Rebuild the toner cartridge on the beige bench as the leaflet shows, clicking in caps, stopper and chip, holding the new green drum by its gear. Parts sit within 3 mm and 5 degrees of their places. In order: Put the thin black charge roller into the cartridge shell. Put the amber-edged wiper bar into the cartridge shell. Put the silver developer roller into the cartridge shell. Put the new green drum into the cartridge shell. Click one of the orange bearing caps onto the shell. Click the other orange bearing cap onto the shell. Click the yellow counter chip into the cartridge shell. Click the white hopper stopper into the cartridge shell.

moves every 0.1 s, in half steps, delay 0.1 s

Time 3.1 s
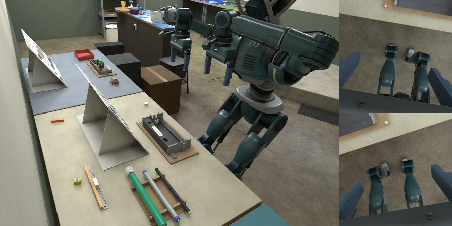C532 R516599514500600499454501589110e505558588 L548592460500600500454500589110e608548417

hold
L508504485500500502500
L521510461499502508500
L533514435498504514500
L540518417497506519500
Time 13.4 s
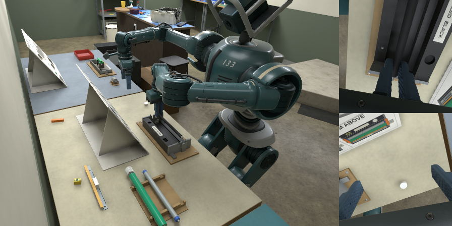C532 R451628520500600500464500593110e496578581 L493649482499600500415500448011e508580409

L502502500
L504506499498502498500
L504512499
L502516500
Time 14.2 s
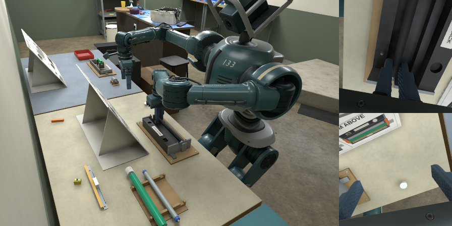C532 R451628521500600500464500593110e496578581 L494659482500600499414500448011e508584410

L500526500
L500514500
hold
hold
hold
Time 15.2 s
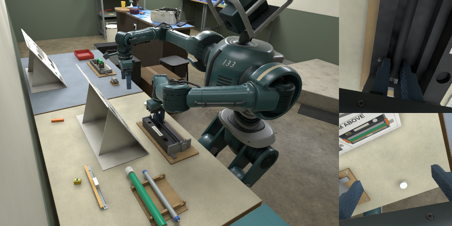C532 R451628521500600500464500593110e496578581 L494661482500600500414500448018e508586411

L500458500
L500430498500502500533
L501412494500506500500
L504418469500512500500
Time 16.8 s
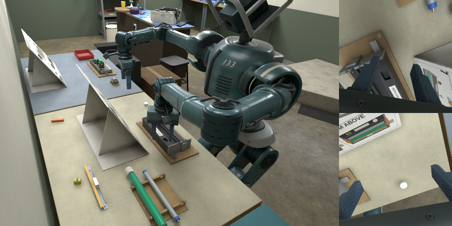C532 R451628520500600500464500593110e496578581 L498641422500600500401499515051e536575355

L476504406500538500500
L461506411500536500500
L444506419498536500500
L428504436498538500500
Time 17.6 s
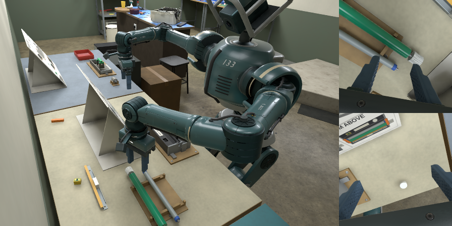C532 R451628520500600500464500593110e496578581 L473643392501600500423500564051e535578355

L391506498500534502500
L397512501500530502500
L405520502498526502500
L428530502498522502500
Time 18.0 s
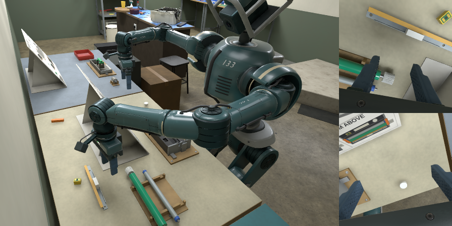C532 R451628520500600500464500593110e496578581 L449646390501600500442500581051e521582371

L454534503500516502500
L474530502500510502500
L488516502
hold
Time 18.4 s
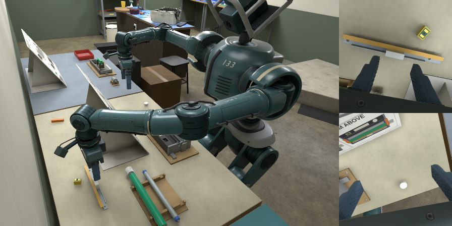C532 R451628520500600500464500593110e496578581 L443652390501600501449500586051e516586379

hold
hold
hold
L502512500
L504526497
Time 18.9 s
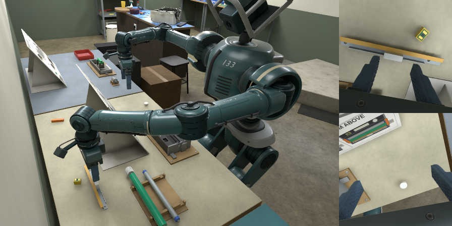C532 R451628521500600500464500593110e496578581 L443652390500600500449500586051e516587379

L503536495
L503538495
L502534500
L500526500
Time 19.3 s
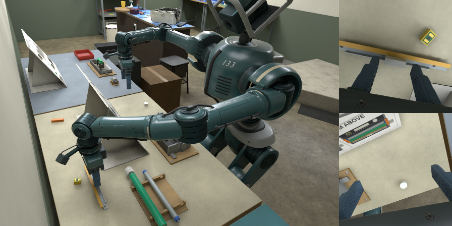C532 R451628521500600500464500593110e496578581 L443659390500600500449500586051e516590379

L500514500
hold
hold
L500500500500500500460
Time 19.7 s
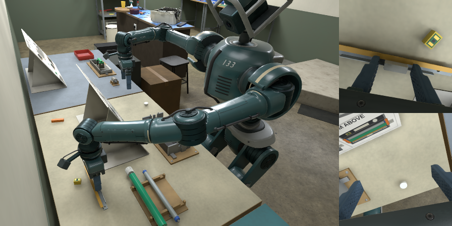C532 R451628521500600500464500593110e496578581 L444662390500600500449500586051e516591380

L500500500500500500460
L500500500500500500460
L500500500500500500463
hold
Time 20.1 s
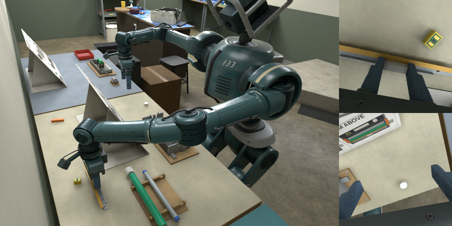C532 R451628521500600500464500593110e496578581 L444662390500600500449500586035e516591380

hold
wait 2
L500470500
L502438500
L508412497
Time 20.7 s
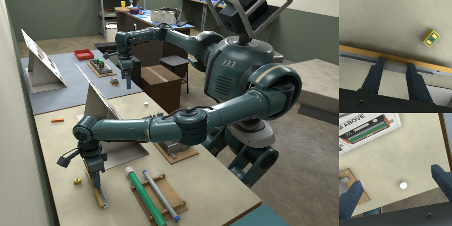C532 R451628520500600500464500593110e496578581 L444656390500600500449500586035e517588378

L519402491
L536400485
L552408480
L571426472
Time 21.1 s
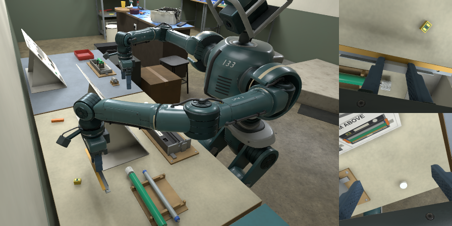C532 R451628521500600500464500593110e496578581 L451635387499600500449500586035e523577367

L586446465
L597468462500500498500e578474426
L602484463
L607496470
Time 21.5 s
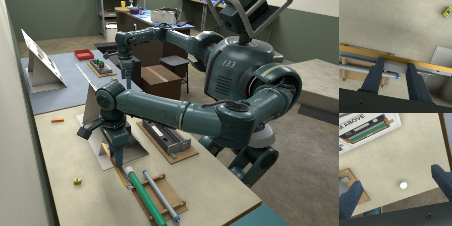C532 R451628521500600500464500593110e496578581 L473627379499600500449500586035e540571352

L609502484
L605504511
L597504538
L583504567500500498500
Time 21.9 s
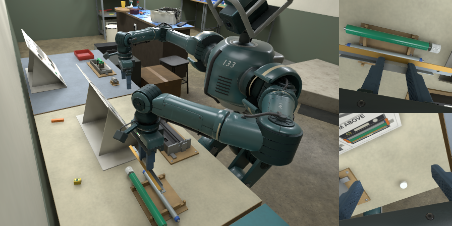C532 R451628520500600500464500593110e496578581 L492627382499600500449500586035e557572343

L563504586e496492503
L545504601e468482517
L532504609
L524504612
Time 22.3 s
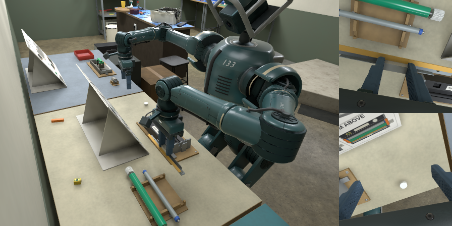C532 R451628521500600500464500593110e496578581 L503628402500600499449500586035e551569345

L518504611
L518504609
L518502609
L516502611
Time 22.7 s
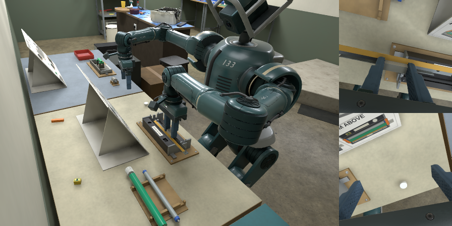C532 R451628520500600500464500593110e496578581 L506628426500600499449500586035e535567357

L514502609e429486581
L514502609e433486593
L514502609e439490596
L512512609e445500597
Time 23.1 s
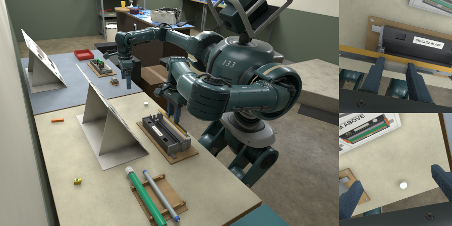C532 R451628521500600500464500593110e496578581 L509629449500600499449500586035e520565376

L511524602
L509548574
L505566546
L501568522
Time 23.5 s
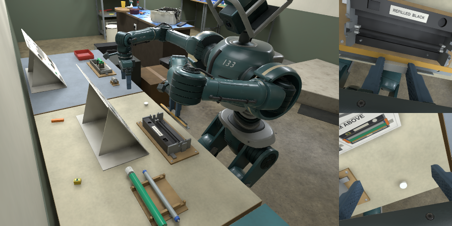C532 R451628521500600500464500593110e496578581 L511638466500600500449500586035e512569392

L499554506500498500500
L500530500
hold
hold
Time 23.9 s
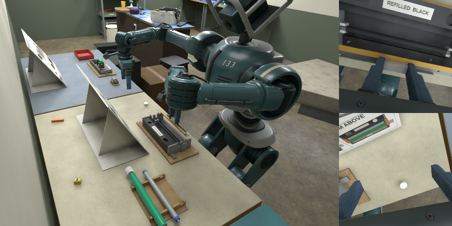C532 R451628521500600500464500593110e496578581 L511646467500600500448500585035e511573394

hold
L498502500
L498506500502500500500
L500510500
L500516500
L500526500
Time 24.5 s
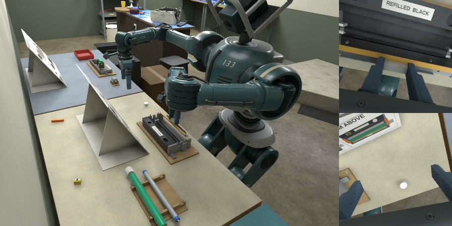C532 R451628520500600500464500593110e496578581 L510648467500600500448500585035e511575394

L500534500
L500538500
L498536500
L500526500
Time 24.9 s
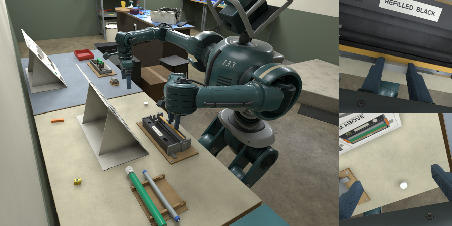C532 R451628521500600500464500593110e496578581 L510655467500600500448500586035e510579395

L500514500
L500506500
hold
hold
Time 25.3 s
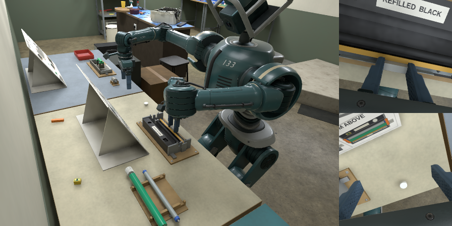C532 R451628520500600500464500593110e496578581 L510657467500600501448499586035e510580395

L500504500500500500510
L500504500500500500509
hold
hold
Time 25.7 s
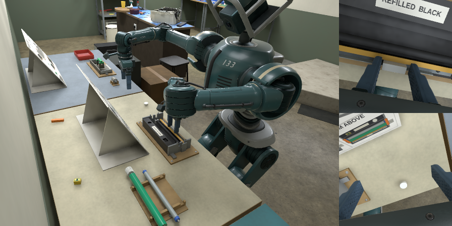C532 R451628521500600500464500593110e496578581 L510658467499600501448499586044e510580395

R508502487500504500460 L502486500
R525506464500510500460 L502460500
R542510441500516500460 L499432496
R554512425500522500460 L501414490
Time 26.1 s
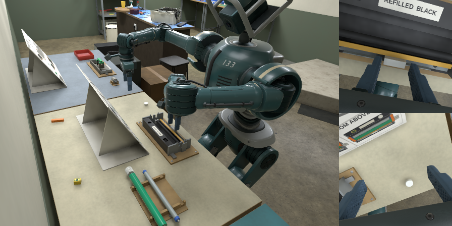C532 R456630514500600500470500595089e493578579 L510650467500600501448499585044e511576394

R562514414500526500460 L502412469
R566514410500528500460e455490454 L503428439
R565514408500530500460 L502446415e541464419
R563514408498532500467 L502464401498500500500
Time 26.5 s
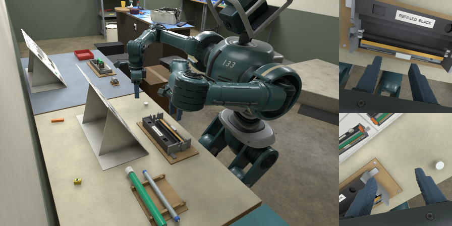C532 R470633495500600501490499599053e484577569 L511634455499600501448499585044e517567381

R564516410498534500500 L503476398
R564516412498534500500 L503486396
R566514410500536500500 L503488393
R563514408500536500500 L504492392
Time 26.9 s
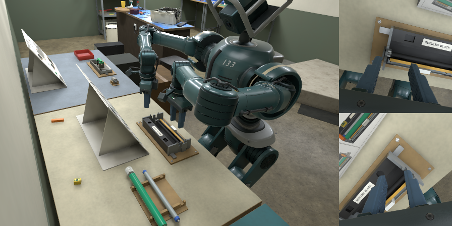C532 R486636474500600501518499598029e473576550 L512630430499600501448499585044e532566360

R559514406498536500500 L503492394
R555516405498536500500e475502384 L503492396e591504434
R546516402498536500500e485502381 L503492396
R540514397498536500500e495506380 L503490394
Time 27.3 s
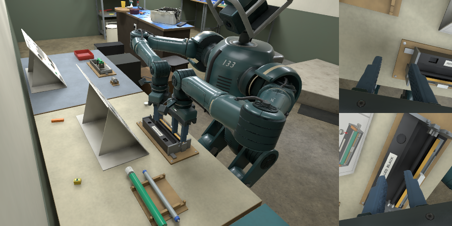C532 R498640453500600500543500590029e467577525 L513628407500600501448499585044e552568346

R529514393498536500500e503510384 L503490393
R517516392500536500500e511512393 L503490394
R500516391500534500500e518514400 L501492395
R484514391498534500500e523516410 L501492393
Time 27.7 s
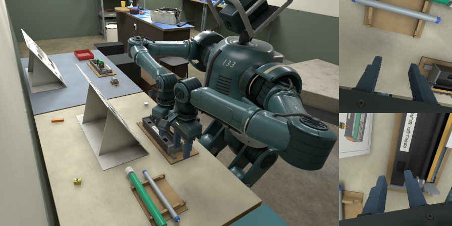C532 R501643430500600501565499576029e470579500 L514626385500600501448499585044e571571338

R469514395498532500500e527512421 L503490394
R459514397498530500500 L503490394
R454512404498528502500 L502492401
R457514411498524500500 L503496409
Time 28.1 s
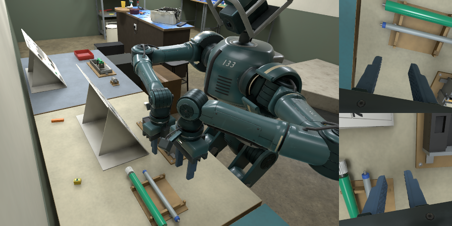C532 R493646408500600501580500560029e477582483 L515624363500600501448499585044e585575337

R463520429498518500500 L501506425
R472526449498514502500 L500516445
R482524470500510502500 L499516468
L500508486
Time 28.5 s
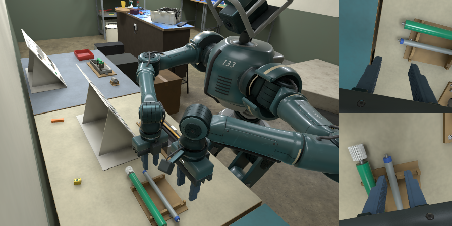C532 R489650398500600501585500552029e484586473 L515627353500600501448500585044e589576337

hold
hold
R498500500498500500500 L500500500
hold
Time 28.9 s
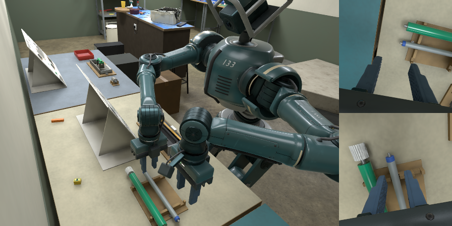C532 R489650398500600500585500552029e484586473 L515627352500600500448500585044e589577337

hold
R496514499
R494528499
R496536499
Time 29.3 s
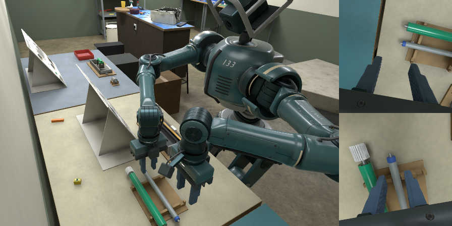C532 R488653398500600500585500552029e484588473 L515627352500600500448500585044e589577337

R498538498
R500534500
R500526502
R500512500
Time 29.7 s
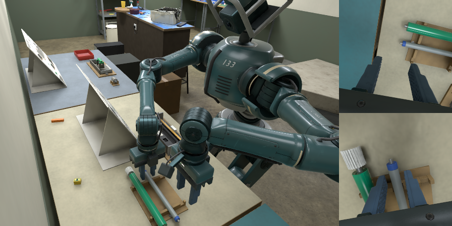C532 R487661398500600500585500552029e485592472 L515627352500600500448500585044e589577337

hold
hold
R500500500500500500471
hold
hold
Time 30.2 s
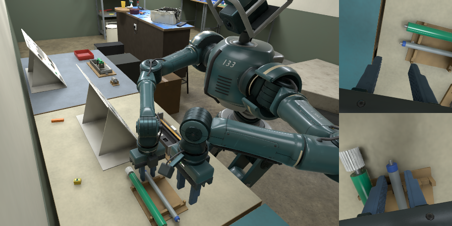C532 R487661398500600500585500552019e485592472 L515627352500600500448500585044e589577337

hold
hold
hold
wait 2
R500472500
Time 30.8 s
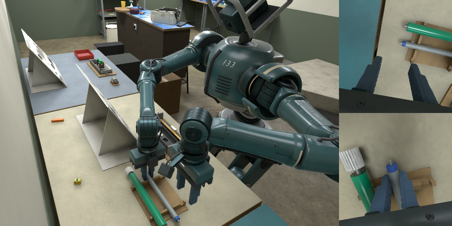C532 R488660398500600500585500552015e485592472 L515627352500600500448500585044e589577337

R501442506
R501430534
R502438568
R504456594
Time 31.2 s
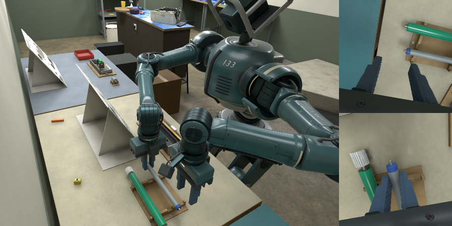C532 R488647408499600499585501552015e479584480 L515627352500600500448500585044e589577337

R505474606
R506486610
R505492615
R505494615
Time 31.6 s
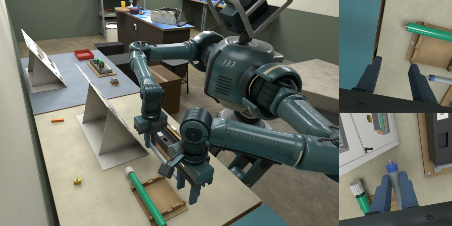C532 R488644428499600499585501552015e469580501 L515627352500600500448500585044e589577337

R506494612502500500500
R507494614
R507494616
R507496614
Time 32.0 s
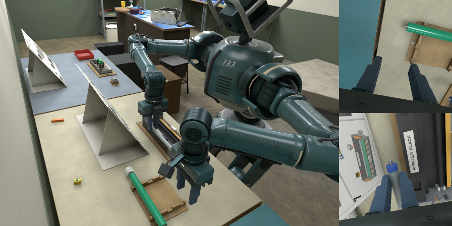C532 R489643452499600500585501552015e467579524 L515627352500600500448500585044e589577337

R504496613
R505502604
R506510594
R505526564e523508559
